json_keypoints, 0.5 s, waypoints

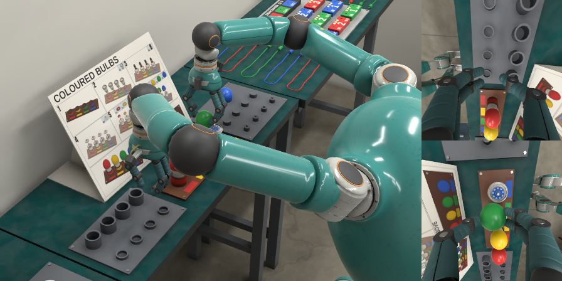R 549 -84 117, 1 1 -100, -100 2 -1, 38, tips 0 -27 145, 12 27 147, -12 29 147. L 531 234 107, -1 0 -100, 100 -2 -1, 26, tips 0 22 146, 12 -21 147, -12 -21 146. Base. Camera -173 1337 1143, 36 -74 -57, -89 -45 2
{"right": {"points": [548.4, -84.7, 236.7, 578.2, -84.3, 116.9, 520.4, -83.2, 116.5], "thumb": [0.0, -26.7, 145.4], "index": [11.5, 27.4, 146.8], "middle": [-11.5, 28.9, 146.7]}, "left": {"points": [532.4, 233.5, 226.8, 554.2, 233.5, 106.6, 508.6, 234.3, 107.0], "thumb": [0.0, 22.0, 146.0], "index": [11.5, -20.7, 146.7], "middle": [-11.5, -20.6, 146.3]}, "base": [0.0, 0.0, 0.000]}

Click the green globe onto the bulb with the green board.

{"right": {"points": [536.1, -56.2, 224.7, 559.0, -56.5, 105.0, 515.8, -55.8, 104.5], "thumb": [0.0, -4.1, 137.3], "index": [11.5, 11.4, 142.2], "middle": [-11.5, 10.0, 141.7]}, "left": {"points": [533.8, 232.3, 227.0, 554.4, 233.2, 106.6, 508.2, 234.1, 107.5], "thumb": [0.0, 22.1, 146.0], "index": [11.5, -21.6, 146.6], "middle": [-11.5, -20.8, 146.3]}, "base": [-0.1, -0.4, 0.000]}
